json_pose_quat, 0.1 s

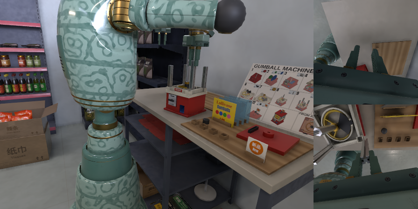R 369 -210 1087, -1 -1 -100, 24 -97 1, 17. L 508 340 1186, 0 0 -100, 95 -30 0, 30. Base. Camera -174 -877 1143, 45 84 -29, 88 -47 3
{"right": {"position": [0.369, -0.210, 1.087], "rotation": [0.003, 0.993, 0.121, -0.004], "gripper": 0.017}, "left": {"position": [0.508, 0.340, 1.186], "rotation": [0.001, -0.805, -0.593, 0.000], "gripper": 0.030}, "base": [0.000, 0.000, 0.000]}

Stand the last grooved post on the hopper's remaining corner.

{"right": {"position": [0.371, -0.190, 1.085], "rotation": [0.002, 0.992, 0.129, -0.003], "gripper": 0.000}, "left": {"position": [0.507, 0.339, 1.187], "rotation": [0.001, -0.806, -0.592, 0.001]}}
